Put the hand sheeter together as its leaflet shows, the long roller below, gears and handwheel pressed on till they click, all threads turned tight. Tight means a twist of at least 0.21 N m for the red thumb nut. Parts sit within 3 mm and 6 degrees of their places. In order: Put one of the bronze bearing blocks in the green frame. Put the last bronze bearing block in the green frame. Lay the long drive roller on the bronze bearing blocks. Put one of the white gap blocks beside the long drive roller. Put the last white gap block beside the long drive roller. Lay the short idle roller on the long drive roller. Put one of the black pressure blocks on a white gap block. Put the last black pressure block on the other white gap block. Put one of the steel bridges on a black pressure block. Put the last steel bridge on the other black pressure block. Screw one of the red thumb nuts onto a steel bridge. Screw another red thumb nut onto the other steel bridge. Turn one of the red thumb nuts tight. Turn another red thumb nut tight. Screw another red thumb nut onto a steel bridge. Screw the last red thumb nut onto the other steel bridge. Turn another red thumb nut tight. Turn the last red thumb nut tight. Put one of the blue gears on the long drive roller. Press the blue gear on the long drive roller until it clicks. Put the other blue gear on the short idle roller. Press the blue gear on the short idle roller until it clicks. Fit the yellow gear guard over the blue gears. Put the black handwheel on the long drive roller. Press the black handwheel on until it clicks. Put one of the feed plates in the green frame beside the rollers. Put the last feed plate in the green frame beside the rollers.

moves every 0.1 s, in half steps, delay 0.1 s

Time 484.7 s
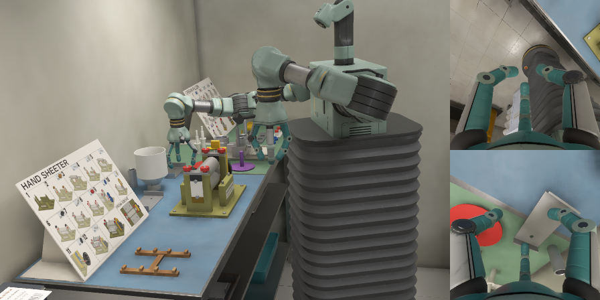C516 R442654750500600500403500526084t500450647i544525647m456525646e509605771 L520599571500600501419499559033t500530647i518489647m482489647e573555527

hold
Rt500514500i513508500m487507500
Rt500515503i512507500m488507500
Rt500514503i516509498m484509498
Rt500515502i513508498m487507498
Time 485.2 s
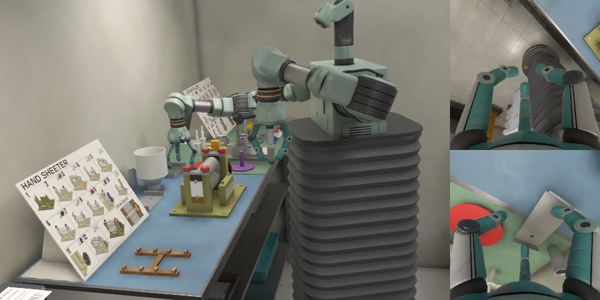C516 R442654750500600500403500526091t500461647i552530647m448530647e509605771 L520599571500600501419499559033t500530647i518489647m482489647e573555527

Rt500519499i511506499m490506499
Rt500520497i508505499m493504499
Ri507504499m493504499
Ri507504498m494504499
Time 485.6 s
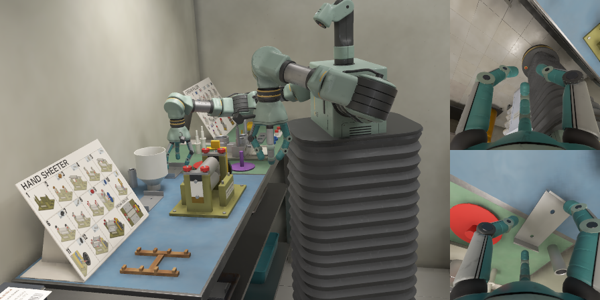C516 R442654750500600500403500526097t500482648i566538645m435537645e509605771 L520599571500600501419499559033t500530647i518489647m482489647e573555527

Ri507504498m494504499
Ri506504498m494504499
Ri506503498m494503498
Ri505503498m494503498
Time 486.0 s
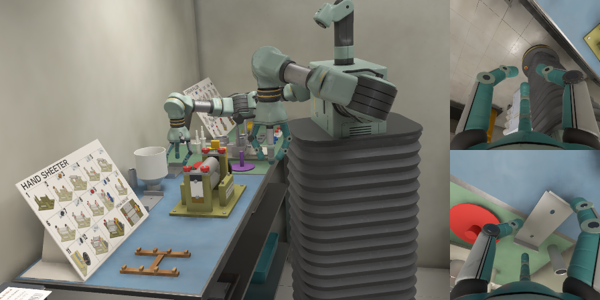C516 R442654750500600500403500526106t500488647i574543643m427542644e509605771 L520599571500600501419499559033t500530647i518489647m482489647e573555527

Ri505503498m494503497
hold
hold
Rm499501500
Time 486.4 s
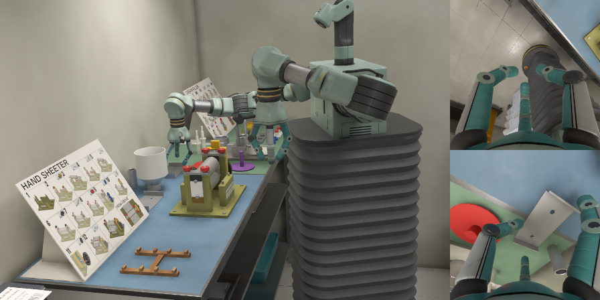C516 R442654750500600500403500526116t500488647i581547641m420546641e509605771 L520599571500600501419499559033t500530647i518489647m482489647e573555527

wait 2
R502508501
R501520503
R501532503
R501534503
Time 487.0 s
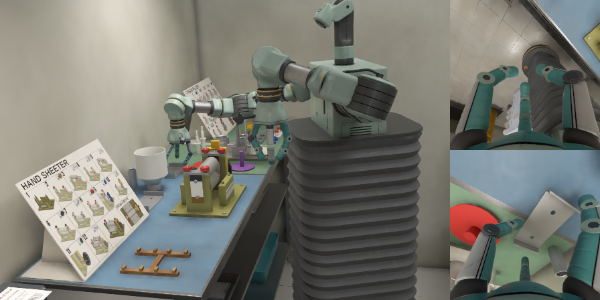C516 R442655750500600500403500526117t500488647i581547641m419547641e509606771 L520599571500600501419499559033t500530647i518489647m482489647e573555527

R502528501
R502520501500500500500
R502510501
hold
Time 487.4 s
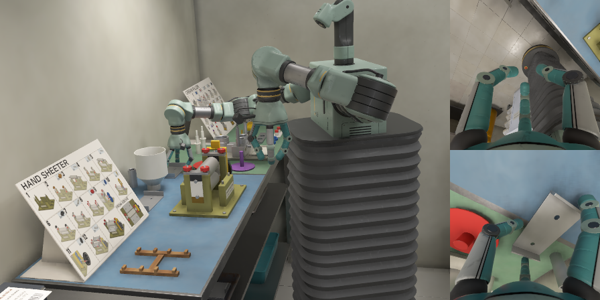C516 R441661750500600500403500526117t500488647i581547641m419547641e509609770 L520599571500600501419499559033t500530647i518489647m482489647e573555527

hold
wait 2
Ri494497504m505497503
Ri488493506m512493506
hold
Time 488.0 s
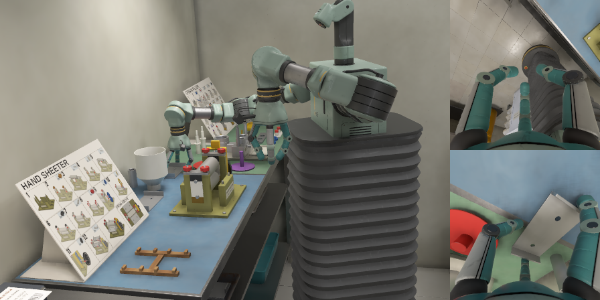C516 R441662750500600500403500526114t500488647i579546642m421546642e509609769 L520599571500600501419499559033t500530647i518489647m482489647e573555527

Ri485492506m514492506
Ri480491507m519492507
Ri477493507m520493507
Ri475496507
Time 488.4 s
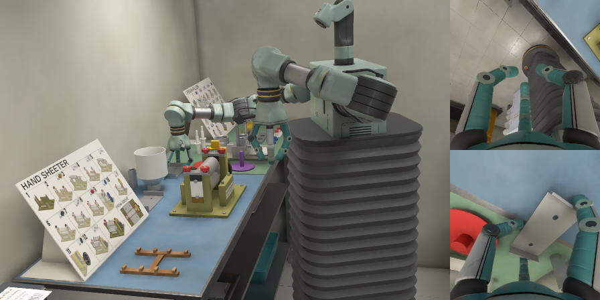C516 R441662750500600500403500526108t500488647i576540644m423540644e509609769 L520599571500600501419499559033t500530647i518489647m482489647e573555527

Ri475498507
Ri476498507
hold
hold
R504474502
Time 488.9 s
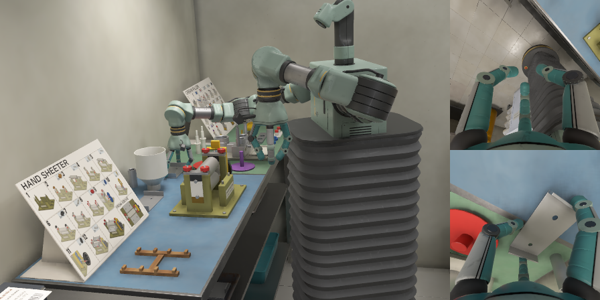C516 R441662750500600500403500525107t500488647i575541644m422539644e510609769 L520599571499600501419499559033t500530647i518489647m482489647e573555527

R504446500
R503412497501488503500
R503396497502472501500e485430516
R503394499500452500500e483420515
